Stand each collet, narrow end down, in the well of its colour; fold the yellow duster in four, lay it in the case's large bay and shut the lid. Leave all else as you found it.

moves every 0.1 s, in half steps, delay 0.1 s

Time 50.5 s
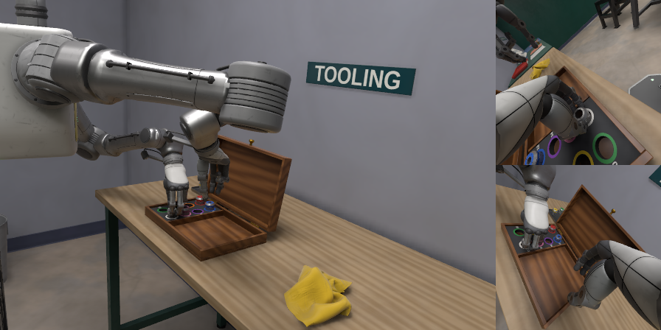C515 R480591511500600500537500593046t513519634i525582636m506582635r490544571e503516410 L447623552500600500455500589024t515470634i526429636m506431635r489454560e359586608

Lt500494499i499504499m500502499
Lt500501500i500500499m500500499
Lm500499500
Lt500500499i500499500
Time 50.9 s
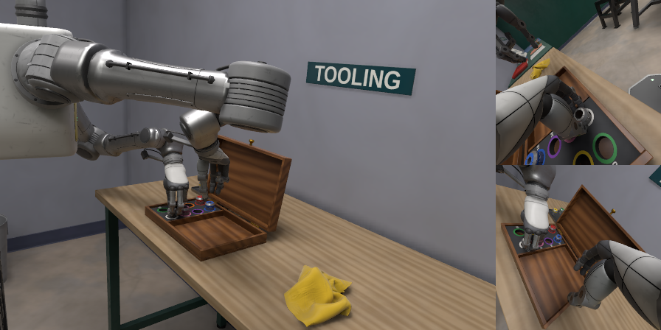C515 R480591511500600500537500593046t513519634i525582636m506582635r490544571e503516410 L447623552500600500455500589027t515472634i527428635m506430635r489454560e359586608

Lt500500499i500499500m500499500
Lt500502500i500497500m500497500
Lt499506500i500493500m500492500r500501503
Lt499509500i499491500m500490500r500502506
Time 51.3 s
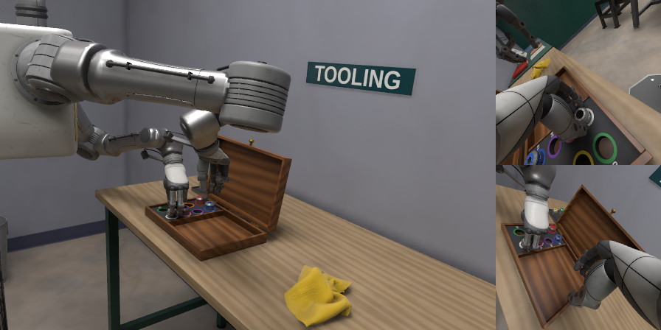C515 R480591511500600500537500593046t513519634i525582636m506582635r490544571e503516410 L447623552500600500455500589034t514475634i527424635m506426635r489454561e359586608

Lt499508500i499492500m500491500r500503507
Lr500502507
hold
Lr500500503
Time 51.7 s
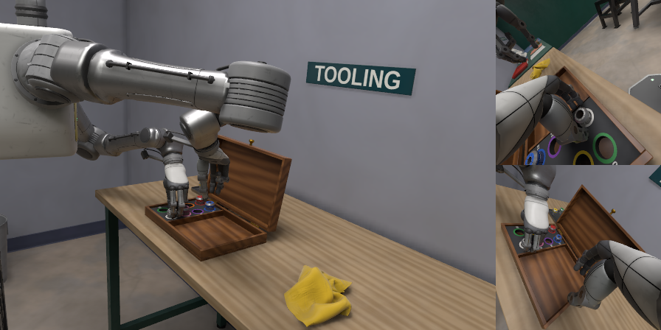C515 R480591511500600500537500593046t513519634i525582636m506582635r490544571e503516410 L447623552500600500455500589050t513482634i526416635m506417635r489457569e359586608

hold
L498494500
L498476500
L496456504
L490452529494498500500
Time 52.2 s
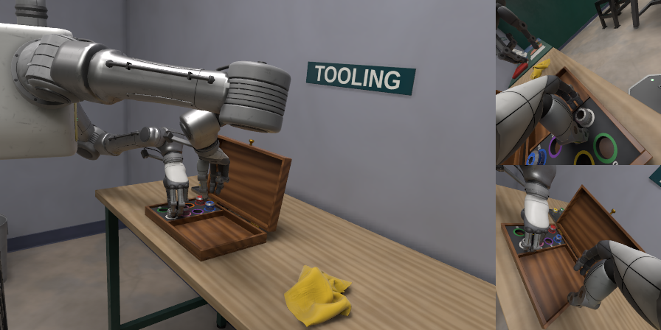C515 R480591511500600500537500593046t513519634i525582636m506582635r490544571e503516410 L447620552500600500455500589050t513483634i526416635m506417635r489457571e360584610

L484462559486494501500e466472531
L480476586484492503500
L481486602486494503500
L488492609488496503500
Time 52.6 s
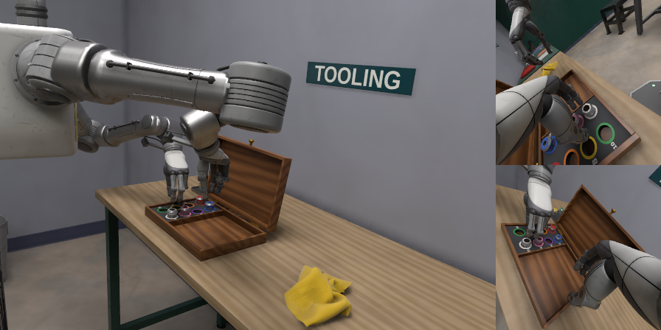C515 R480591511500600500537500593046t513519634i525582636m506582635r490544571e503516410 L445613565499600491451507587050t513483634i526416635m506417635r489457571e351577617

L494496611490496503500
L500496610492496503500
L506498610494496502500
L514500607496496502500
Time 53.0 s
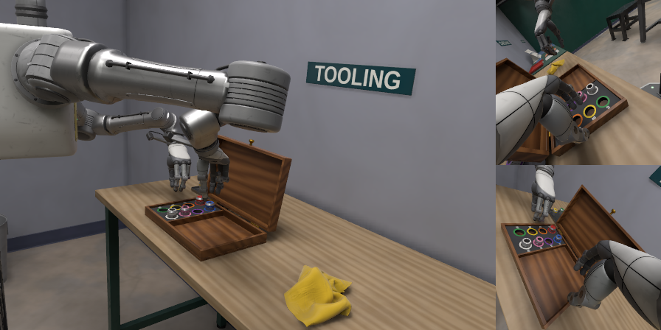C515 R480591511500600500537500593046t513519634i525582636m506582635r490544571e503516410 L444612587498599484449513585050t513483634i526416635m506417635r489457571e348569623

L520500605496496502500
L528500604494496502500
L536500602494496502500
L549502595496496502500
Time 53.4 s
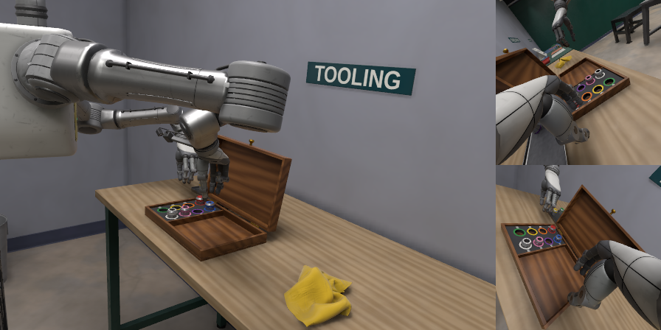C515 R480591511500600500537500593046t513519634i525582636m506582635r490544571e503516410 L449612610497598479446516583050t513483634i526416635m506417635r489457571e356565626

L560502586496496504500
L577502569496496504500
L592500545498494504500
L599500509500496504500
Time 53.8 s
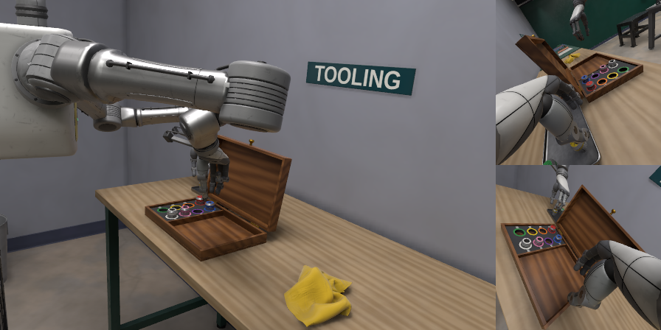C515 R480591511500600500537500593046t513519634i525582636m506582635r490544571e503516410 L463613627495596474444519580050t513483634i526416635m506417635r489457571e379560625

L598498475500496506500
L590496443502496506500
L579496422502496504500
L562500409502496504500
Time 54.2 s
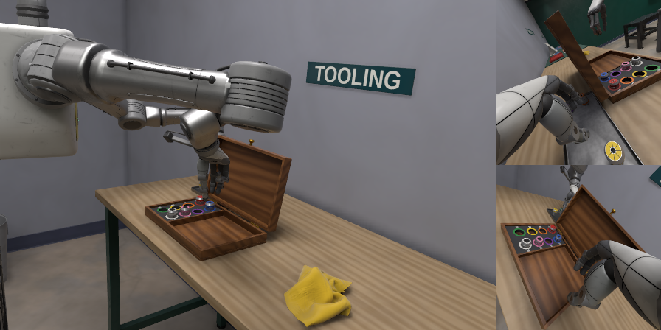C515 R480591511500600500537500593046t513519634i525582636m506582635r490544571e503516410 L484613618492596473440517578050t513483634i526416635m506417635r489457571e397558618

L549504408502496504500
L529514426504496504500
L512522451
L502518476500498502500
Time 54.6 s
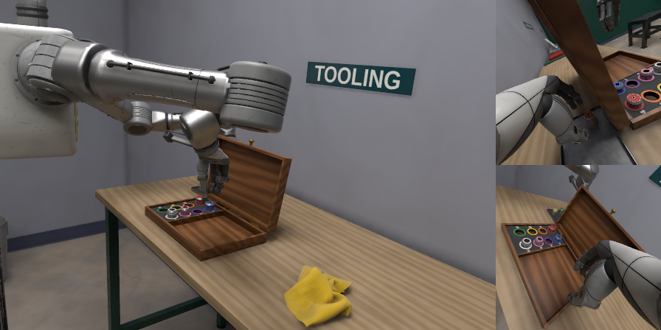C515 R480591511500600500537500593046t513519634i525582636m506582635r490544571e503516410 L491615604489596474438514577050t513483634i526416635m506417635r489457571e400563613

hold
L496498500500500500500
hold
Rt500499500i500501500m500502500 L496500498t500498500i500502500m501502500
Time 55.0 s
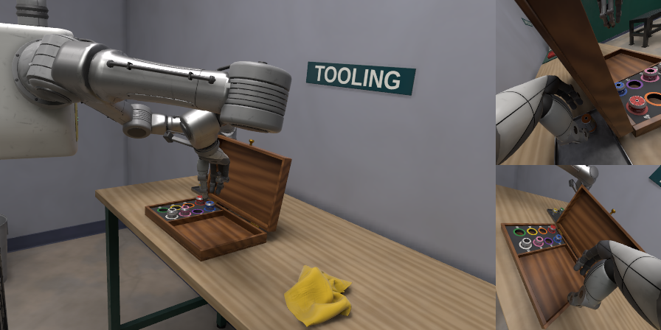C515 R480591511500600500537500593046t513519634i525582636m506582635r490544571e503516410 L492617602489596474438514577050t513483634i526416635m506417635r489457571e401563612

R496494502504502506500t499495500i500505500m500505500 L496510496t501495500i500505500m501505500
R497486510513504513500i500506500m500506500 L496522494t501492500i500508500m500508500
R492468527519504519500i500504500 L493528492t502490500i500510500m500510500
R487450543524504524500 L493528490t502490500i500511500m500511500
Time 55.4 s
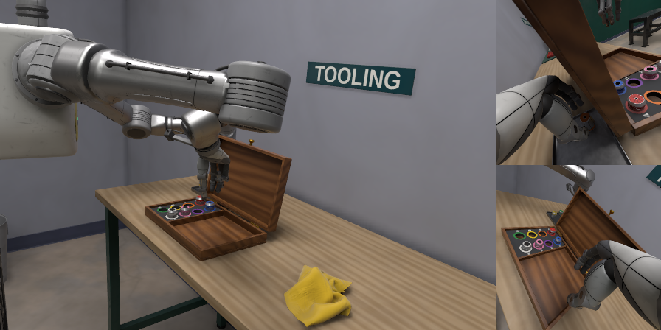C515 R479590513494600506539497592055t513515634i525587636m507587636r490544571e502516408 L491620602489596474438514577038t514476634i526423635m507423635r489457571e401565611

R480436558528506526500t500499500 L495522492t502490500i500511500m500510500
R479428566528506526500 L496512496t501492500i500505500m500505500
R479428566528506526500 L496504498t500501500i500501500m500501500
R479430566528506528500 Lt501490497i498506498m499507497r500499499
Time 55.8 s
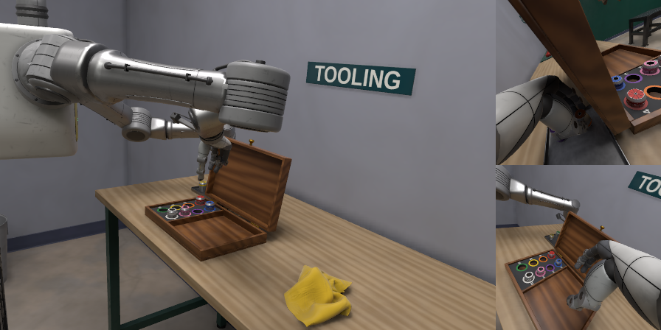C515 R475576526477594525544488589057t513514634i525587636m507588636r490544571e503516410 L491624601489596474438514577021t515469635i526431636m507431636r489457571e401566610

R480436560528506528500 Lt502478492i498513495m499512494r500500497
R482442553528506526500 L498500500t503471489i497515494m499515493r500500497
R485452547528506526500 Lt503471488i498516494r500500497
R485458541528506528500 L498496500t503470488i497517494m500516493r500500497
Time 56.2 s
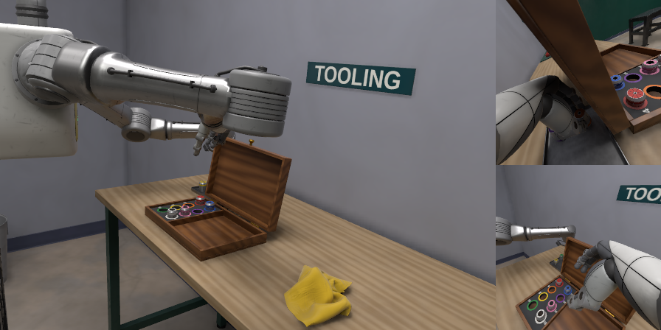C515 R471562539461581543551480584057t513514634i525587636m507588636r490544571e504521413 L491625601489596474438514577019t516468634i526432635m506433635r489457568e401566610

R487462537528506528500 L500476506t503470488r500500497
R487464535528506526500 L503452512t503470488r500499497
R486466533528506526500 L503432518496498498500t503471489i497516495r500499497
R484466533528506526500 L503422520490494495500t503472489i498515495m498515493r500499497e502468522
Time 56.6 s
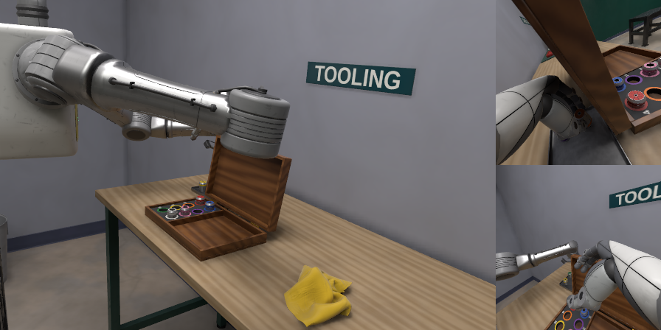C515 R468554547449562559558475577057t513514634i525587636m507588636r490544571e503531415 L491619603489596474438514577019t516468634i526433635m508433635r489456564e401563612

R485464535530506526500 L502412532481490491500t502473490m498515494
R483460541528506526500 L499404542473486488500t502474490i497514495m499514494r500499498
R481454547528506528500 L496398548469486486500t502475491i497513495m500512494
R480448554528506528500 L492398549469486484500t502476492i497513496m500511495r500498499
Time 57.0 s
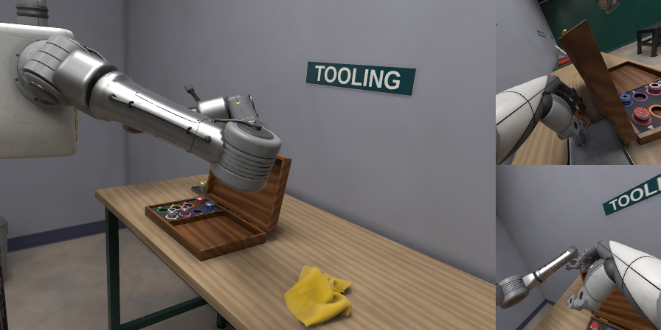C515 R465544557441535572567472569057t513514634i525587636m507588636r490544571e499548422 L492598610500590457433532567019t516468634i526433635m506434635r489455561e397558618

R480446556528508526500 L487400547469486484500t502477492i498512496
R478444556528508526500 L483404541467486484500t502477492
R478448550528506528500 L478404534467488482500t502477493
R481456543528506526500 L472408522466488480500t501478493m500510496e469502516
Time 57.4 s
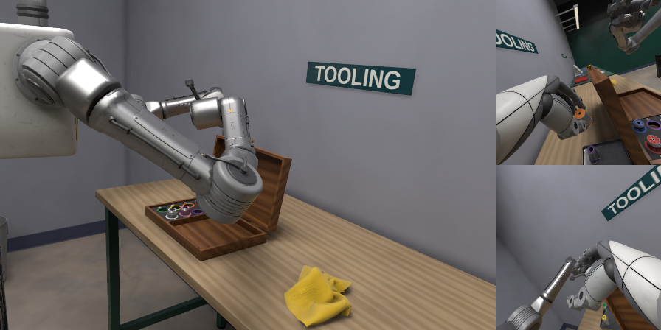C515 R462533568440512579574473561057t513514634i525587636m507588636r490544571e490569437 L491579618513579441432551553019t516468634i527433636m506434635r489453560e392556622

R486470529524506522500 L465414511468490480500t501477492e457514511
R491484513517504517500 L458418497468490480500t501477492e448526506
L449420482466492480500t501477492e440538498
R498498496504502504500 L442422470466494480500t501477492e433544493
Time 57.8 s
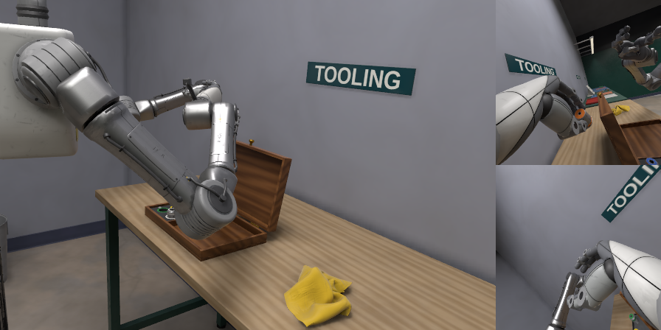C515 R460527574441492581580476555057t513514634i525587636m507588636r490544571e481580445 L484561620529561426437570534019t515468634i527433635m507434635r489453560e379561624

R498498496 L435428461466494480500t501477492
L430432453466496480500t501477492
L428436447468496480500t501477492
L428438443470498480500t501477492
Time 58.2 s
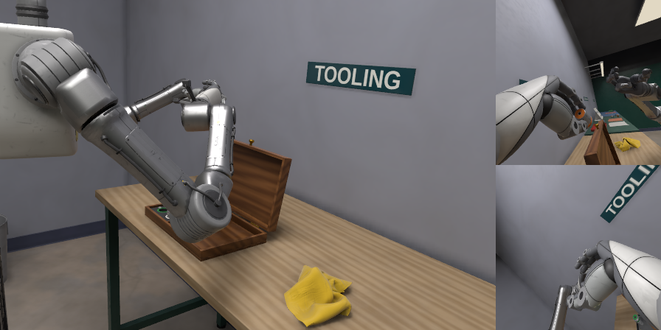C515 R459527574442491581580476555057t513514634i525587636m507588636r490544571e480581446 L469544611540536416449585511019t515468634i527433635m507434635r489453560e363572620

L427442439470500480500t501477492i497512496e441552462
L427444437468500480500t501477492e448556452
L433448439466500480500t501477492e473572430
L439454440466502480500t501477492e490576417
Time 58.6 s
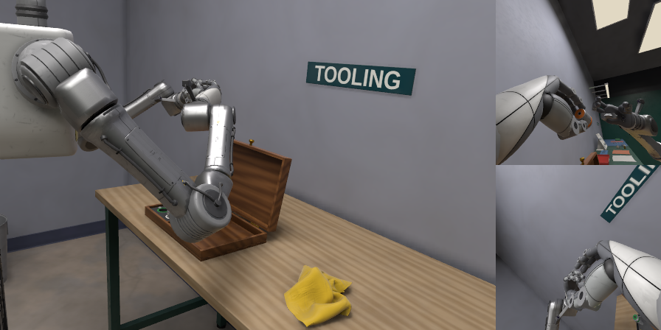C515 R459527574442491581580476555057t513514634i525587636m507588636r490544571e480581446 L456532600545514412459591494019t515468634i526433635m507434635r489453560e352584610

L456468449466504480500t501477492e514572411
L477480460469504482500t501476492e530564412
L501492462479502487500t501476492e535544433
L517498463t501476492
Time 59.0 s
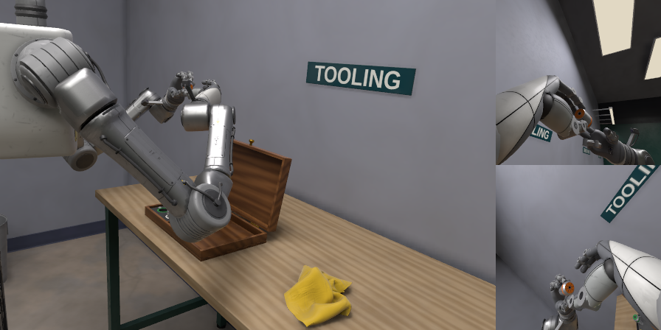C515 R459527574442491581580476555057t513514634i525587636m507588636r490544571e480581446 L448526590544488411471592473019t515468634i526433635m507434635r489453560e354597593

L514500473498502498500t501477492
L505498488t501477492
Lt501477492
Lt501476492
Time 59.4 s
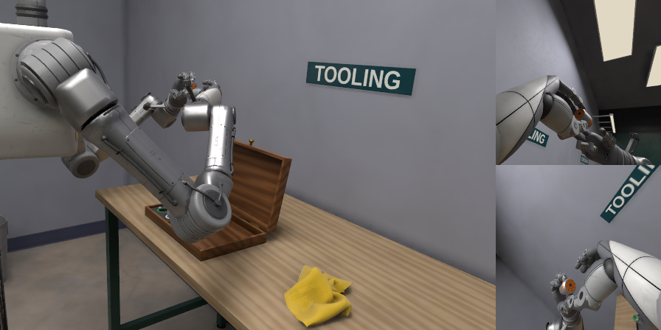C515 R460527574442491581580476555057t513514634i525587636m507588636r490544571e480581446 L451526587543487411472592473019t515468634i526433635m507434635r489453560e356598592

Lt501476492
Lt501476492
R500498496 L500498496t501477492
R500498494 Lt501477492
L500498496t501477492
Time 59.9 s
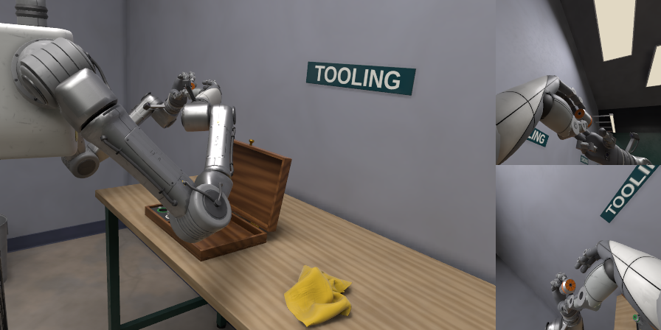C515 R460527574442491581580476555057t513514634i525587636m507588636r490544571e480581446 L451526587543487411472592473019t515468634i526433635m507434635r489453560e356598592

Lt501476492
Lt501476492
Lt501476492
R494498502t501504500i500497500m500496500 Lt501477492
R485496509500504500500t501507500i500493500m500493500 Lt501477492
R479496518500506500500t502510500i500490500m500490500 Lt501477492
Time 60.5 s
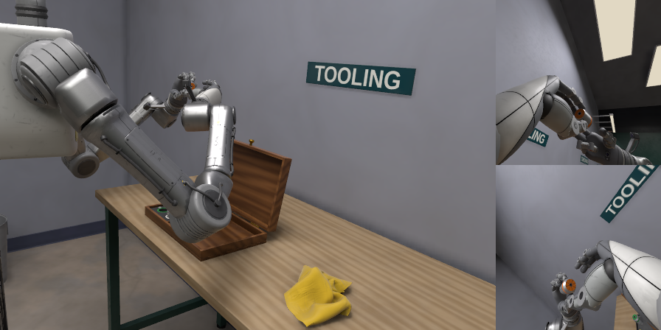C515 R459527574442491581580476555053t513516634i525586636m506586636r490544571e478583448 L451526587543487411472592473019t515468634i526433635m507434635r489453560e356598592

R478496522t502510500i500489500m500490500 Lt501476492
R481496519500502498500t502510500i500489500m500489500 Lt501476492
R489496511t501509501i500494500m500494500 Lt501476492
R494496502t500498500i500494500m500494500 Lt500477492
